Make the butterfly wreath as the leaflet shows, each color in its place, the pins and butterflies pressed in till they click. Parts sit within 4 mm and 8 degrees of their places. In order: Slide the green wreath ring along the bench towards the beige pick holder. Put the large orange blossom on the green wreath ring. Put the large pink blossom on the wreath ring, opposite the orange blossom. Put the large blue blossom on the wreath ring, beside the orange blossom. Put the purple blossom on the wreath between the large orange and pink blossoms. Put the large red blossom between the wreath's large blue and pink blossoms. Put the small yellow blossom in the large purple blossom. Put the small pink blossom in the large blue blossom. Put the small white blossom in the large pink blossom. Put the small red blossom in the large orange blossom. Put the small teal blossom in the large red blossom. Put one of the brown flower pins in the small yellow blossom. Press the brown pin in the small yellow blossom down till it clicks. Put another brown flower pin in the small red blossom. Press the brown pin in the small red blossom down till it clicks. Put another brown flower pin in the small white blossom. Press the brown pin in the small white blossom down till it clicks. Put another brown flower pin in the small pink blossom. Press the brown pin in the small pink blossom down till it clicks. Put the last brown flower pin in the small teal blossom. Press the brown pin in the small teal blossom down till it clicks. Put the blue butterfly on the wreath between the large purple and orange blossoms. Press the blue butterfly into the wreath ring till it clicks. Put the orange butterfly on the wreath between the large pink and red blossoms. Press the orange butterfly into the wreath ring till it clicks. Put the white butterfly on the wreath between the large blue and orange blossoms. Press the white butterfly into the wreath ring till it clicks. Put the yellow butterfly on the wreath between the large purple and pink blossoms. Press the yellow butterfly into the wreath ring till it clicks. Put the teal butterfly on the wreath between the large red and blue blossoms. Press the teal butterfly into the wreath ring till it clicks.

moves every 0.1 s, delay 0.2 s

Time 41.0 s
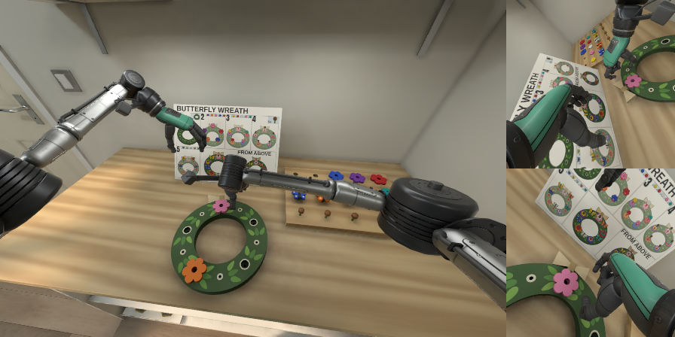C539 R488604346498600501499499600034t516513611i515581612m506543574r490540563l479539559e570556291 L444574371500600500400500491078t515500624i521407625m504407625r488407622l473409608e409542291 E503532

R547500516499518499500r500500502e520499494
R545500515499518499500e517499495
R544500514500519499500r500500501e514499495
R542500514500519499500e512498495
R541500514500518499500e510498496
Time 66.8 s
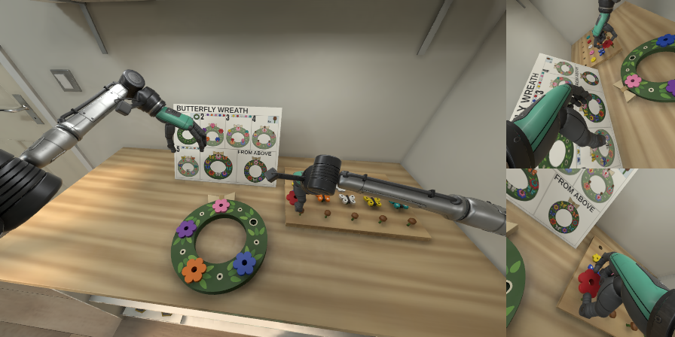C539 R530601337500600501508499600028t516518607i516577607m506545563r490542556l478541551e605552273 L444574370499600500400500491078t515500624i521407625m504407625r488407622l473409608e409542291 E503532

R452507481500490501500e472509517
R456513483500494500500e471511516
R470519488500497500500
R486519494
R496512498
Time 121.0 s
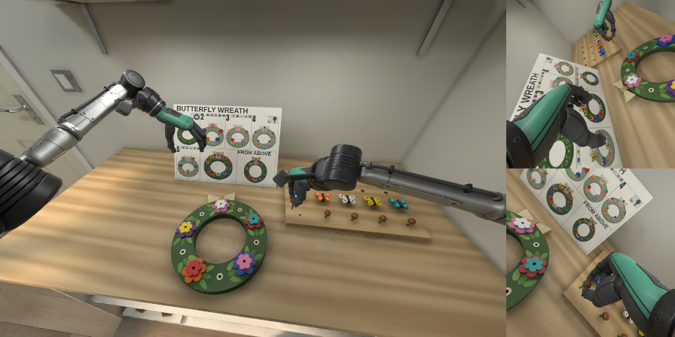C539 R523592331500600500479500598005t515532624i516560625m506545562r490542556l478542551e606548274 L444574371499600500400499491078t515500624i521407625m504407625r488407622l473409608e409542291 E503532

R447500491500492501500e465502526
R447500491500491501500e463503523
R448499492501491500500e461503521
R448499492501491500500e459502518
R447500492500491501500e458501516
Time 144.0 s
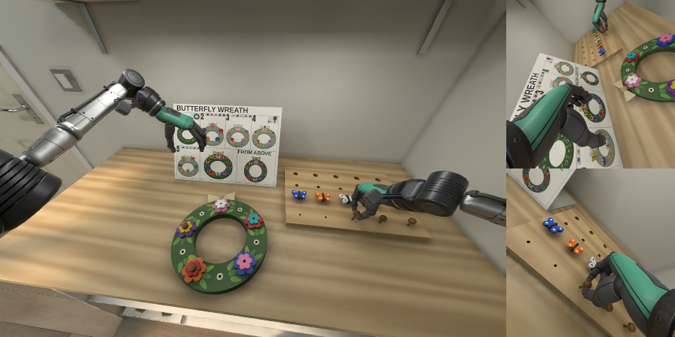C539 R577601328499600501494499600005t515532624i516560625m506544565r490541557l479540552e627540234 L444574370500600500400500491078t515500624i521407625m504407625r488407622l473409608e409542291 E503532

R467477504500498500500r500501499l500501499
R452486506500496500500
R446494507499496500500
R445497508500495500500
R445499507500495500500e479507544
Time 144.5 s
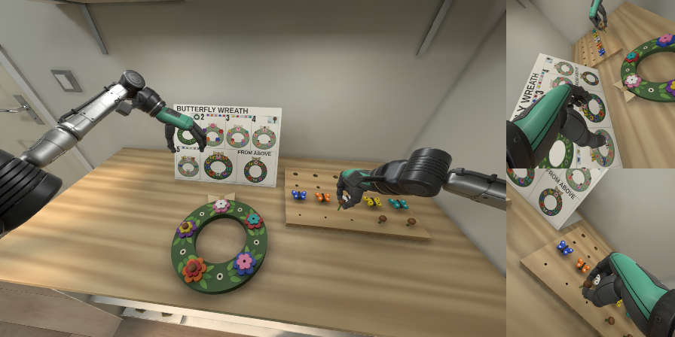C539 R557592330499600501489499599005t515532624i516560625m506545563r490542556l478542551e624541248 L444574371499600500400500491078t515500624i521407625m504407625r488407622l473409608e409542291 E503532

R445499506500495500500e476505543
R445499507501494501500e472506541
R445500507501494501500e469507539
R445500507500494500500e465505538
R445499507500495500500e462504535
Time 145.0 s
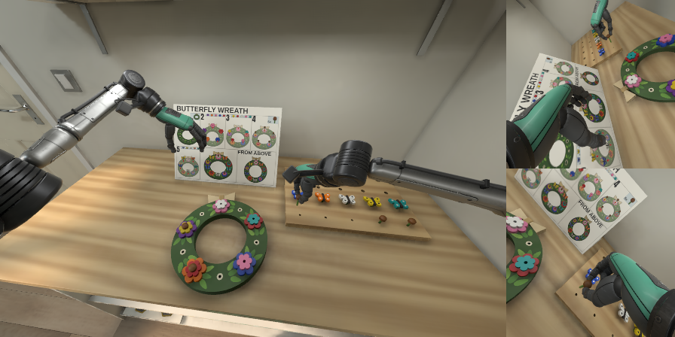C539 R527591334499600501479499598005t515532624i516560625m506545563r490542556l478542551e610545271 L444574371499600500400499491078t515500624i521407625m504407625r488407622l473409608e409542291 E503532

R445499506500495500500e459504532
R445499506500495500500e458503529
R445499506501495501500e456502525
R445499507501496501500e454502521
R446501507501497500500e452502518
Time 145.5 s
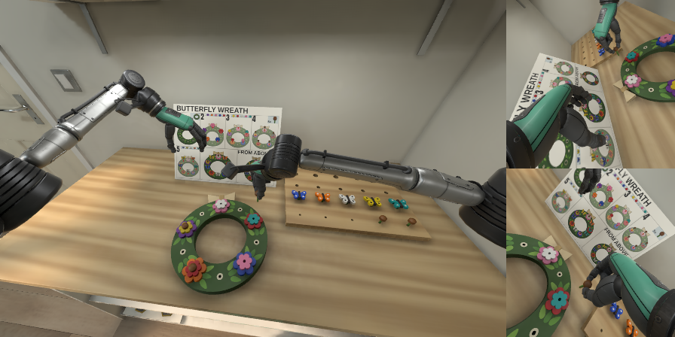C539 R497591338499600500470500595005t515532624i516560625m506545563r490542556l478542551e587546288 L444574370499600500400500491078t515500624i521407625m504407625r488407622l473409608e409542291 E503532

R449505506501497500500e454502514
R462509504
R476511503
R490508501500500501500
hold
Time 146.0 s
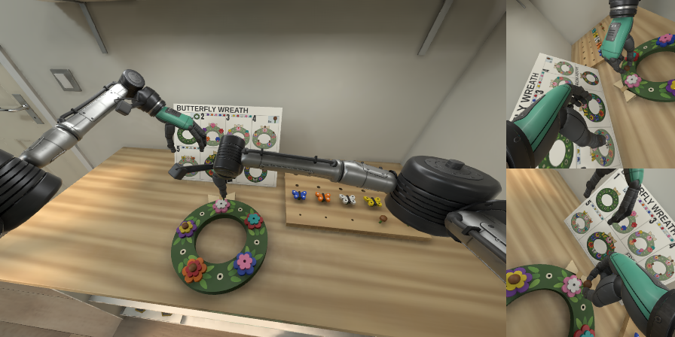C539 R474595341500600501466499594005t515532624i516560625m506545563r490542556l478542551e565548294 L444574370500600500400500491078t515500624i521407625m504407625r488407622l473409608e409542291 E503532

R501500500
hold
hold
R500502499501500500500
R500505499
R500507499
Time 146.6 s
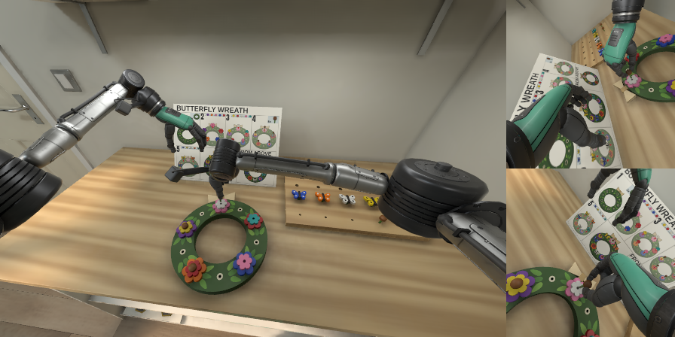C539 R473596341499600501466499594005t515532624i516560625m506545563r490542556l478542551e565549294 L444574370500600500400500491078t515500624i521407625m504407625r488407622l473409608e409542291 E503532

R500507500
R499509500
R499511499
R499511499
R500510500t501507498i501494498r500501500
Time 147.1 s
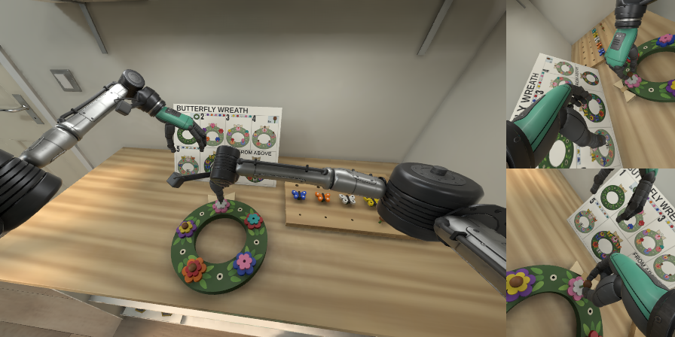C539 R473600341499600502466498594005t515532624i516560625m506545563r490542556l478542551e564551293 L444574370500600500400500491078t515500624i521407625m504407625r488407622l473409608e409542291 E503532

Rt500502499i500498499
Rt500499500i500501500r500499500
Rt500498500i500501500r500499500
Rt500498500i500502500
Rt500498500
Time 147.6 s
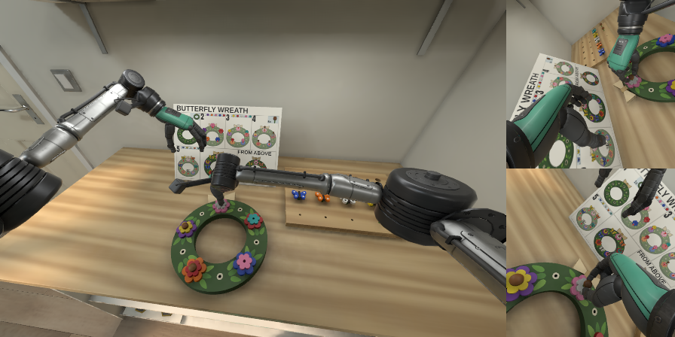C539 R473603341499600502466498594007t515531624i515562625m506545563r490542556l478542551e564552293 L444574370500600500400500491078t515500624i521407625m504407625r488407622l473409608e409542291 E503532

hold
Ri500501500m500500502r500499502l500499501
Ri500502500m500497504r500499506l501497503
Rm500500505l500499504
Rm500498506l500499503
R500498500m500502505r500500502l500501504
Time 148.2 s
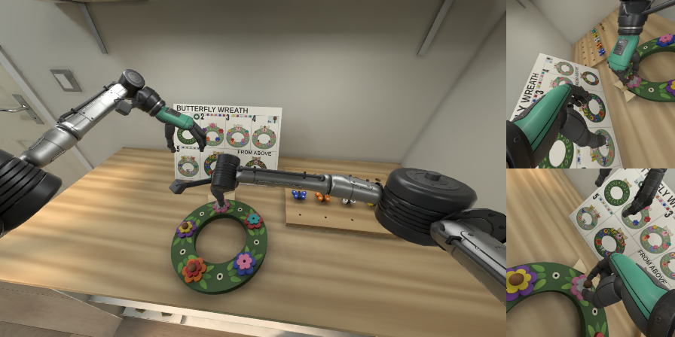C539 R473603341499600502466498594010t515529624i516564625m506543565r490540560l478540553e564552293 L444574370500600500400500491078t515500624i521407625m504407625r488407622l473409608e409542291 E503532

R500489499m500500506r500500502l501499504
R500480501r500500502l501499504
R497484508r500500502
R494495514r500500502e489493502
R495503510m500500501r500500502
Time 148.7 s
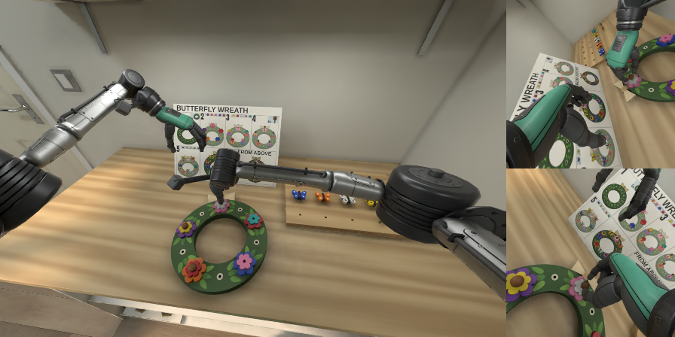C539 R473598341499600502466498594010t515529624i516565625m506544573r490540564l479539559e564550294 L444574370500600500400500491078t515500624i521407625m504407625r488407622l473409608e409542291 E503532

R499507504
R501512500
R501517500t500499501
R501520500
R501520500t500498501
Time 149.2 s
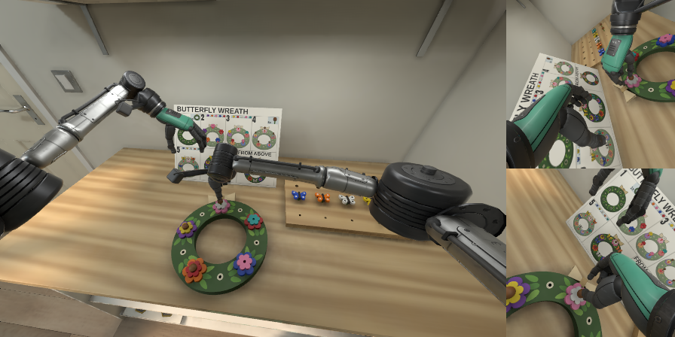C539 R471601345499600502466498594010t515529624i516565625m507543574r490540566l479539559e561551294 L444575371500600500400500491078t515500624i521407625m504407625r488407622l473409608e409542292 E503532

R501520500
R502521501
R502511503
R502504503t503503500
R502496503
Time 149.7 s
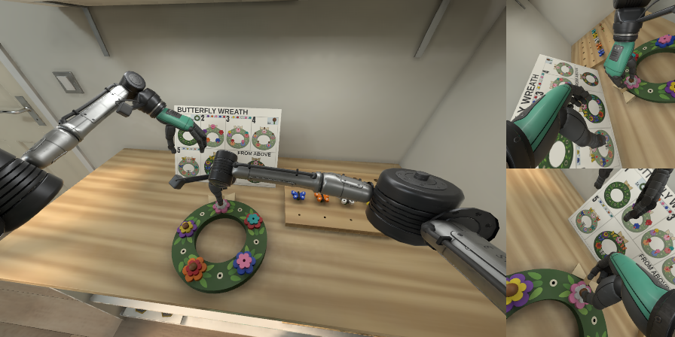C539 R470604345499600501465499594014t513526624i516565625m507543574r490540566l479539559e560553295 L444574371499600501400500491078t515500624i521407625m504407625r488407622l473409608e409542293 E503532

R502490501t502504500
R501491500501500500500t501505500
Rt500502500
Rt499500500
hold
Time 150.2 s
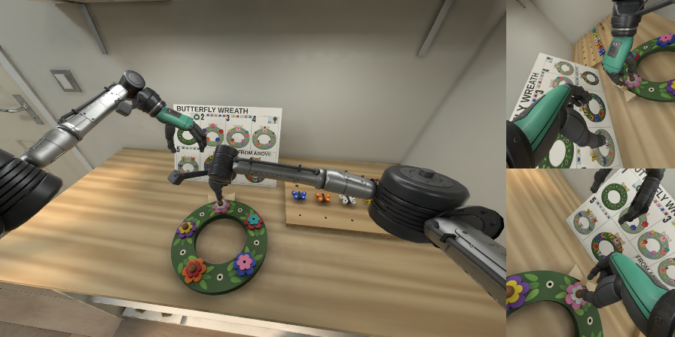C539 R471601345500600501466499594010t516529625i516565625m507543574r490540566l479539559e561551294 L444575371500600500400500491078t515500624i521407625m504407625r488407622l473409608e409542291 E503532

R501499500t499496500i499503501
R508493499e508494501
R517488497500501500500i500502500e517492500
R532489495500503500500e531495496
R546492493500504500500e542497491
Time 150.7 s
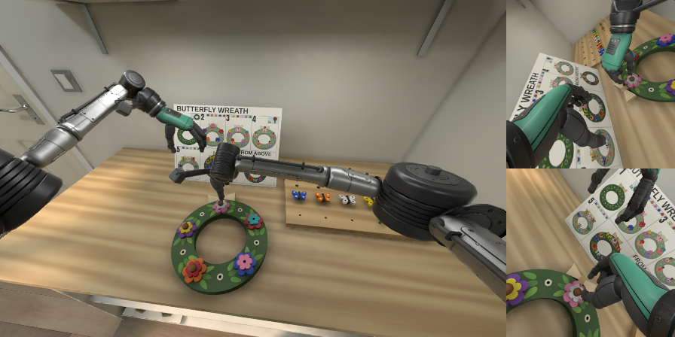C539 R474599344500600502466498594014t515526625i515568626m507543574r490540566l479539559e563550294 L444574371500600500400500491078t515500624i521407625m504407625r488407622l473409608e409542291 E503532

R554497491499505500500e548498486
R555500491499505500500e548500482
R555501491500506500500e546499479
R555500491500507500500e543497476
R555500492499507499500e542496473
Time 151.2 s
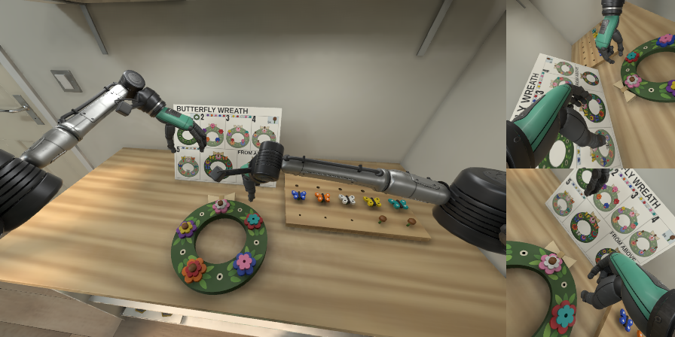C539 R499596340499600502474498597015t515526625i516568625m507544574r490540566l479539559e584548288 L444574371500600500400500491078t515500624i521407625m504407625r488407622l473409608e409542291 E503532

R555500491499507499500e538496471
R555501491499508500500e537496468
R554500492500508500500e535494465
R554501491500507500500
R554500491499507500500
